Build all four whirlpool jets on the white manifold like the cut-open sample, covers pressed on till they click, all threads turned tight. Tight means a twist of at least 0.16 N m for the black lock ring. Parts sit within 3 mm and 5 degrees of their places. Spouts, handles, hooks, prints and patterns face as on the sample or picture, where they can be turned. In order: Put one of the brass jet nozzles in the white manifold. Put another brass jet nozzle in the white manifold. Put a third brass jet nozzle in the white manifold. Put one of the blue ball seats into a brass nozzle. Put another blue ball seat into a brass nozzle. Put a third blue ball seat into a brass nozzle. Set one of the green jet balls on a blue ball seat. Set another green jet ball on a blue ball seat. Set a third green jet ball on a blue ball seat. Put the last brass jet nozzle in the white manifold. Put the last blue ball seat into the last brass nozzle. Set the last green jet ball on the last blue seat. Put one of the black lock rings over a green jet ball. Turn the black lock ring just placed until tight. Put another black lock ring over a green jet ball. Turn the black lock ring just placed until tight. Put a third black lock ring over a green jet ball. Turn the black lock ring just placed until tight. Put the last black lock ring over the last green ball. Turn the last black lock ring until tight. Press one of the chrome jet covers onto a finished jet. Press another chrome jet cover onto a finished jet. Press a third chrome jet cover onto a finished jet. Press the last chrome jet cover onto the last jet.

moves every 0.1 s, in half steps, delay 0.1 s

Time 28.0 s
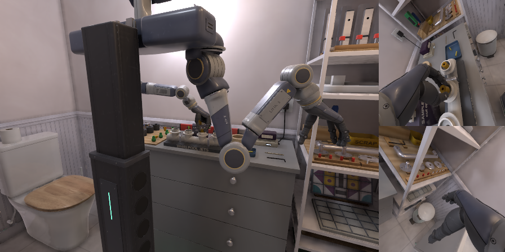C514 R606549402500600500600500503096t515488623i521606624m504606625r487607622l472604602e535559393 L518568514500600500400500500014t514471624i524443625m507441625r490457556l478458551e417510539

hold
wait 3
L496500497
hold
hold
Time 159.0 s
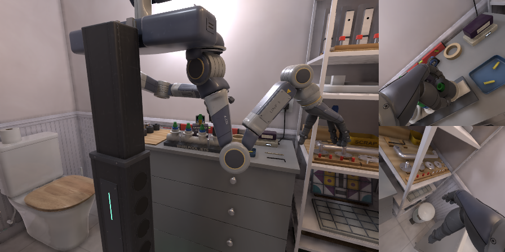C514 R606549402499600500600501503096t515488623i521606624m504606625r487607622l472604602e535559393 L537565507500600500448500415046t515484624i524423625m506424625r490460564l479461558e455512530

L497498499500606500500t500485498i499508499m500507499r500500497l501500498
L497498499500604500500l501499498e429466536
L496498500499590498500t500486498r500500497l500500498e455456525
L496500500497576499500l500500498
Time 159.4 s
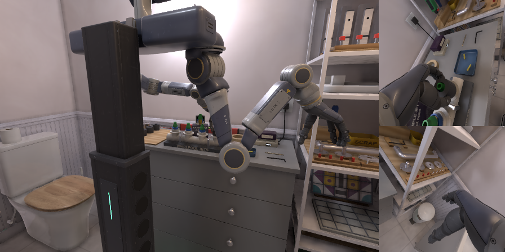C514 R606549402499600500600501503096t515488623i521606624m504606625r487607622l472604602e535559393 L537565507499600501405499468045t515484624i524423625m506423625r491460561l479460555e443507536

L497500499498570501500r499500497l500500498
L497498499500568500500
L496498500500568500500
L496498500499570498500r500499499l500499499
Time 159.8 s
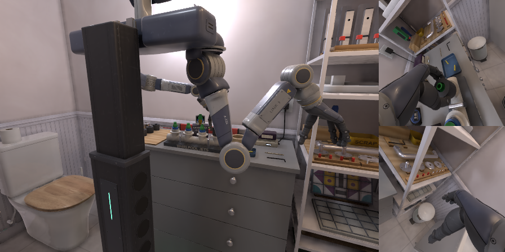C514 R606549402499600500600501503096t515488623i521606624m504606625r487607622l472604602e535559393 L537565507499600500403499523045t515483624i524423625m506424625r490460558l479460553e439504538

L497498499499578498500
L497500499500586500500
L497500499500594500500r500499499l500499499
L497500499502602499500
